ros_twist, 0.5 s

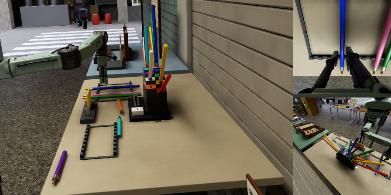R 717 356 865, -1 0 -100, -1 -100 0, 22. Base. Camera 807 -1559 1351, 7 95 -30, 99 -9 -4

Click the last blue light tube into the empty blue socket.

twist: {linear: {x: -0.001, y: 0.002, z: -0.010}, angular: {x: 0.00, y: 0.00, z: 0.00}}
gripper: {position: 0.022}
cmd_vel: {linear: {x: 0.000, y: 0.000}, angular: {z: 0.000}}
